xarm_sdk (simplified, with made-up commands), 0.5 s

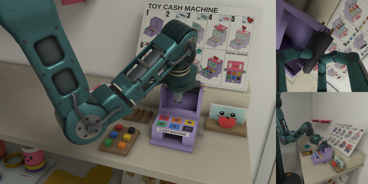R 544 107 167, 69 60 -41, 31 26 91, 13, tips 0 -31 137, 6 3 137, -6 4 137. Base. Camera 31 -450 456, 49 77 -42, 85 -52 3
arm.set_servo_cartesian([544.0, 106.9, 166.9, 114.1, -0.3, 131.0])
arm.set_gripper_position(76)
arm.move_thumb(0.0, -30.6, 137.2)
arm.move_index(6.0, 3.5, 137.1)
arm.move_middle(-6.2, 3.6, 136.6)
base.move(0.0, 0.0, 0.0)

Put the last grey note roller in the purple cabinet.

arm.set_servo_cartesian([544.3, 106.4, 160.6, 114.0, 0.3, 130.1])
arm.set_gripper_position(1)
arm.move_thumb(0.0, -29.7, 136.8)
arm.move_index(1.0, 0.4, 133.1)
arm.move_middle(-1.2, 0.6, 132.6)
